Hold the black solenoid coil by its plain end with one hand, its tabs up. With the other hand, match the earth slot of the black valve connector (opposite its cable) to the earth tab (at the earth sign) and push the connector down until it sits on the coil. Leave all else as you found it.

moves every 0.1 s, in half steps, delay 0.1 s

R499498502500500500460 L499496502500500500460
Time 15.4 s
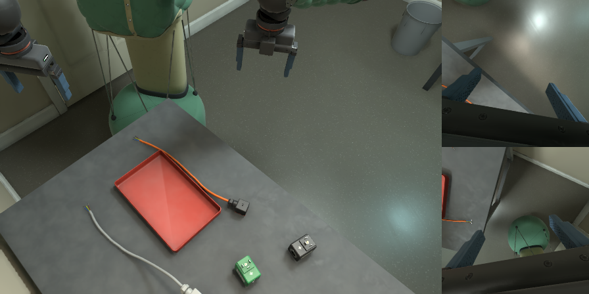C556 R399646383500600500402500518110e281606427 L530647406500600500598500482110e613631493

R519498493498494499460 L498498485502504499460
R547500481495484496460 L500498458506510495460
R575504466493476496460 L501500434511514493460
R592508456489472495472 L504502418513518491473
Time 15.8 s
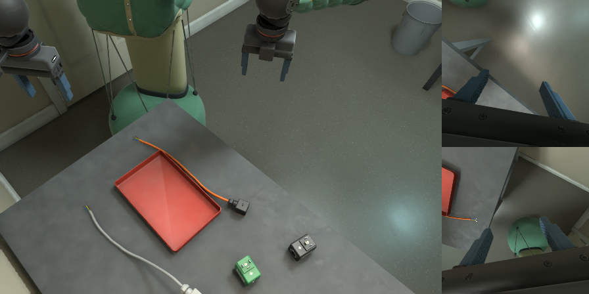C556 R408646379502600497400502508062e289607422 L531647398503600505597498476069e611626485

R597506456489470495500e583508452 L503502411514518489500e473428415
R598506458489468495500e585508454 L503500411512518489500e469418416
R599504461487468494500e586512457 L507498400514522488500e457392406
R599506456487468494500e587518459 L507500393516522488500e448386401
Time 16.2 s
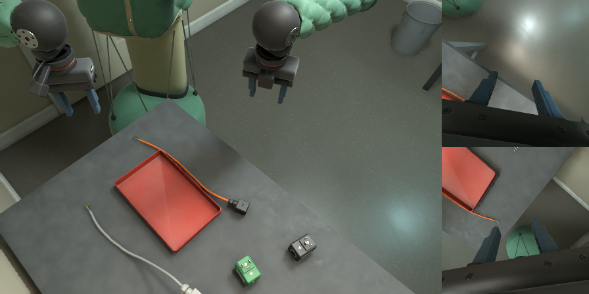C556 R432649368507599490402505482052e306608413 L532649376512598516592495460060e605611468

R600508452488468492500e590520462 L504502401514520488500e442394408
R599508456490468493500e589520468 L504506409512520489500e438400415
R600508459487468494500e591520468 L506502410511520491500e428404414
R600508459487468494500e591522473 L506502410511520491500e418408411
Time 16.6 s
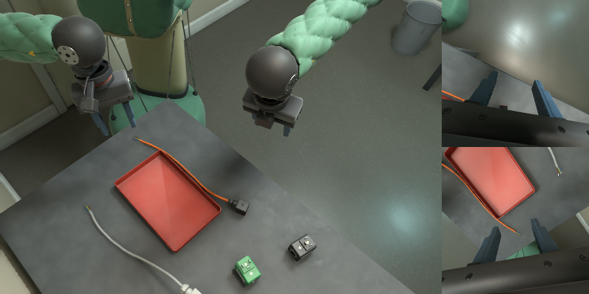C556 R451651359513598486408507462052e324611406 L534650358521595523586494449060e593589451

R600512457487468494500e593524475 L506506408512520489500e409420406
R599512454488468492500e594526478 L505506407514522489500e399426403
R598514458488470492500e593528482 L506508410514520489500e399446405
R598512458488470492500e596528487 L505510412511520491500e403474405
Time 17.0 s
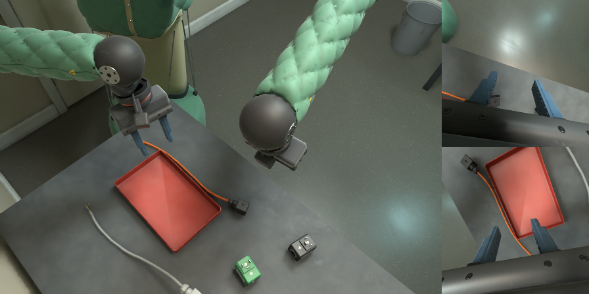C556 R475655349522596482421507439052e342614402 L536652336532590529576494435060e575573434

R600516459487468494500e600530488 L506512410511520491500e406498403
R600520459487468494500e602534493 L508516409514520489500e404516401
R598522458487468494500e606536496 L508520411514520489500
R594526459488468492500e604540500 L507524412514522489500
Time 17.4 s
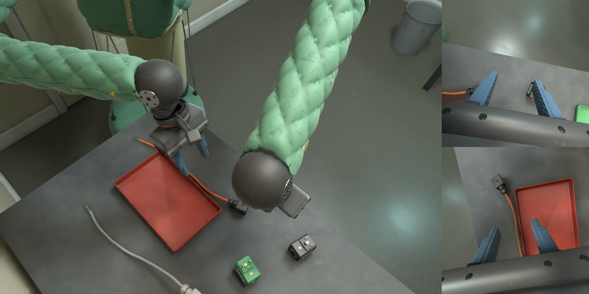C556 R494659340529594481436504423052e362619401 L538656319541585533567496426060e557573416

R592532463488468492500e603544504 L510530415512522489500
R586540465489470495500e602546509 L515540423512520489500
R569540470491476495500 L515542442509516492500
R545548482493486496500 L514552473506510495500
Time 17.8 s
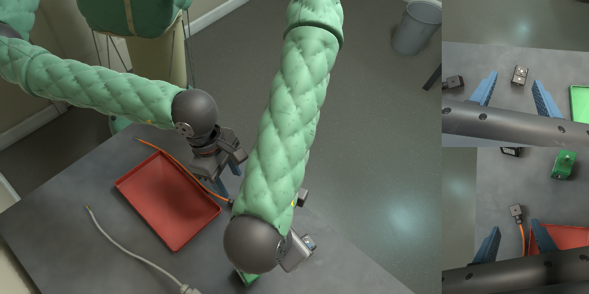C556 R512669332536591483454501411052e380626402 L542664302551579534556500417060e542581403

R524530490 L509534490
L502514501501504498500
R497498503 L497498503500502500500
L497496503
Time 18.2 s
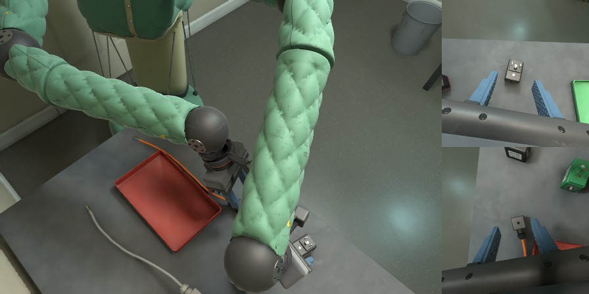C556 R515673331538591482456500410052e383629402 L543669300553578534553500415060e540584401

hold
hold
hold
R499494504 L498492506
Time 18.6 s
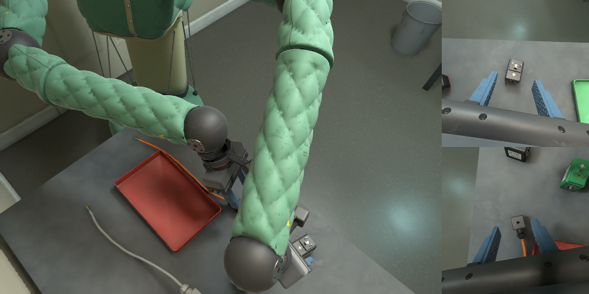C556 R516673331538591482456500410052e383630402 L543669300553578534554500416060e540584401

hold
hold
hold
hold
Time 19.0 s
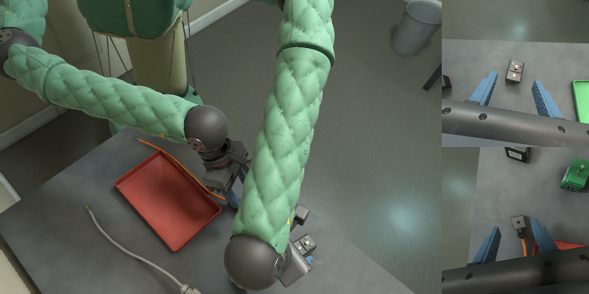C556 R515673331538591482456500410052e383629402 L543669301553578534554500416060e541584401

R501520498501496504500 L505524506500502500500
R504542493503494509500 L510548509500504500500
R506552493503496509500 L516560511498504499500e488538478
R506546495502498507500 L516552509498504499500e480528477
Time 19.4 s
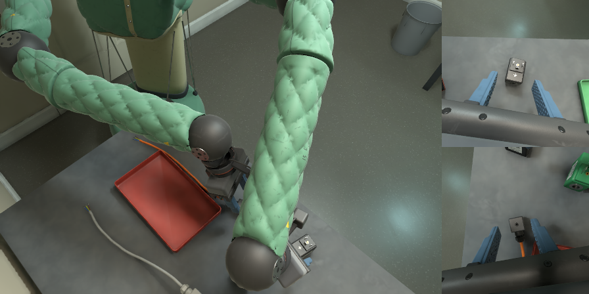C556 R517682329533593485459500409052e389632404 L546679302554578532552500414060e542587400

R502532501 L510536509e477524479
R499520502 L503522509e475524478
R499508502500500500500 L502510507e478522481
R499504502 L501506504
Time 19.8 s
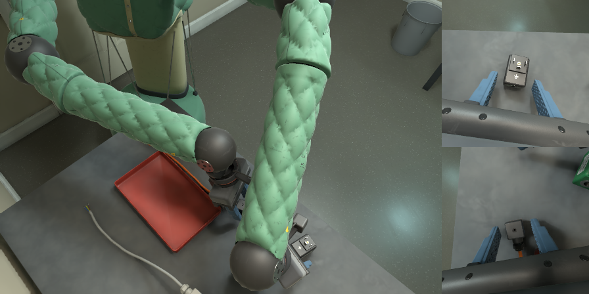C556 R517687329533593485459500409052e391635404 L547685303554578532551500414060e540586400

hold
R499498502
R499496502500500500460 L499494504500500500460
R499496504500500500460 L499494504501500498460
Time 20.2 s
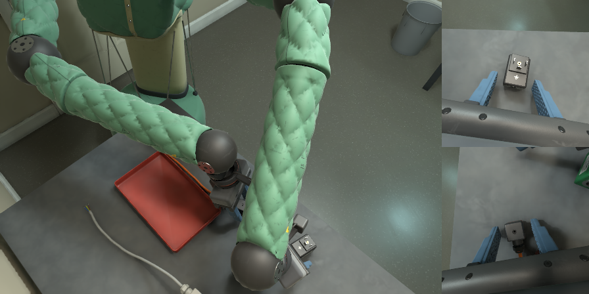C556 R518687329532593486460500409037e391635404 L547685303554578532551500414060e540586399

R499496504500500500460 L499496504501500498460
R497496503500500500472 L498496501500500500460
L499496502500500500464
hold
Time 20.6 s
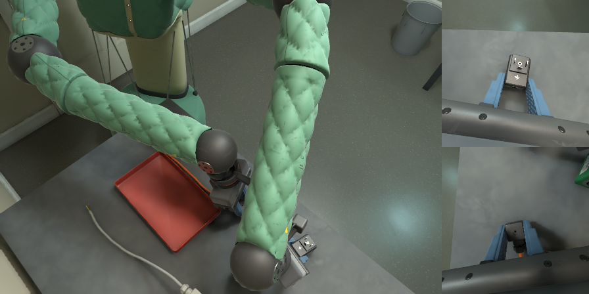C556 R517687329532594486460500409027e391635404 L547685303555577532551500414036e540587399

hold
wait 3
R497494503
hold
hold
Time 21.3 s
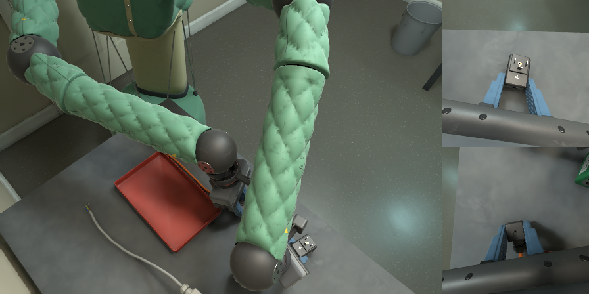C556 R517687329532594486459500409027e391635404 L547685303555577532551500414036e540587399

hold
R499492504 L498490506500496500500
R499486504 L497484510500492500500
R497482503 L494480515500484500500
R497480503 L489482522500474500500
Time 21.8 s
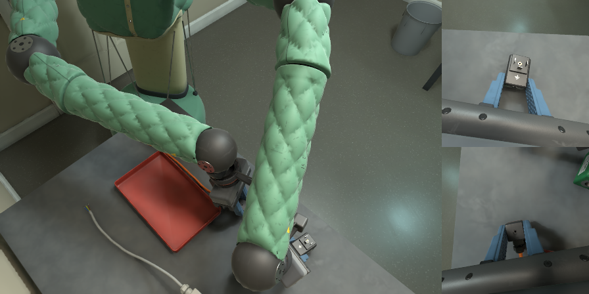C556 R517685329532594486460500409027e391634404 L547684304552578535556500417036e540586400

R497482503498502499500 L488488526500468500500
R499484504498506499500 L488492528500464500500e479528479
R499484504500506500500 L488494528500462500500e477524481
R497482503500506500500 L486494527500462500500e480526482
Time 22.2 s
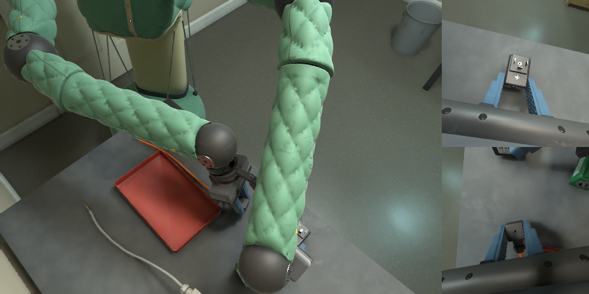C556 R517683329532593484457500410027e390633404 L544683309541578547576500435036e540586399

R497480503500508500500 L484494526500464500500e484528483
R498480506500508500500 L483494528500464500500e490528485
R498478506500508500500 L484494526501462498500
R496476505500510500500e520490504 L484494526502462499500
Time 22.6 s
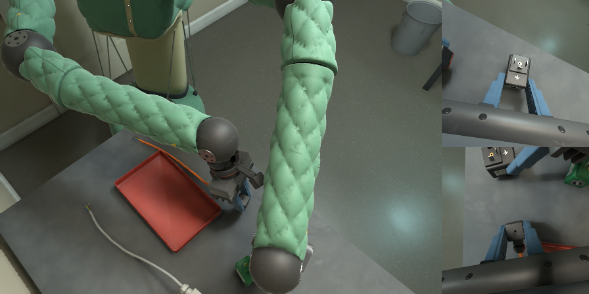C556 R517679330531593483452500412027e390631404 L541683314527578557591500457036e541586400

R496476505500510500500 L482494526502462501500
R496476507500510500500 L481494528500462500500
R495476509500510500500 L482494526500462500500
R495476509500510500500 L481494523500464500500
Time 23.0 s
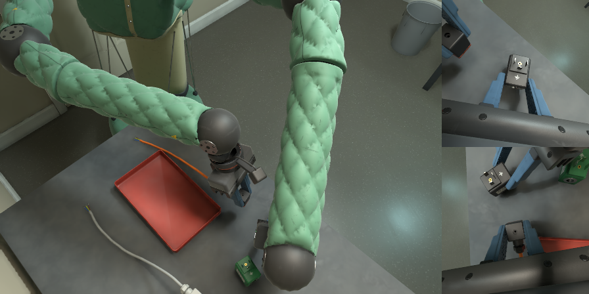C556 R517674331529593480444500417027e389627404 L537683320508578563599500488036e546587402

R495476509500510500500 L478494525500464500500
R495478509501510498500 L476494524500464500500
R495478511501510498500 L476494524500462500500
R494480513500510500500 L477494522499462502500
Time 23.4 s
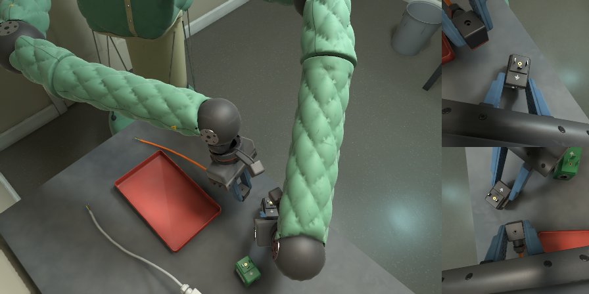C556 R516670332528593478438500421027e387624403 L532683325491578562599500516036e552587406

R495480515500510500500 L474494524501462502500
R495484515500508500500 L475494522502464501500
R493488517500508500500 L473494521500464500500
R492494519500508500500 L472494523500462500500
